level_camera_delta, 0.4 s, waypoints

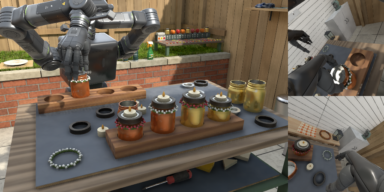R -205 211 765, 0 100 -1, -17 -1 -99, 90, tips 15 -4 124, 23 99 126, 7 102 125, -10 40 66, -22 39 59. L -277 278 1008, 0 100 -2, 14 2 99, 59, tips 15 -10 124, 24 -84 125, 6 -84 125, -10 -41 60, -22 -40 55. Base. Camera 1290, 0 36 93, 100 0 0

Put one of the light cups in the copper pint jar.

R499500499500501500466t500517500i500484499m500480500r500500500l500500500 L500501500500499500507t500503500i500497500m500497500r500500501l500500500 B499500500
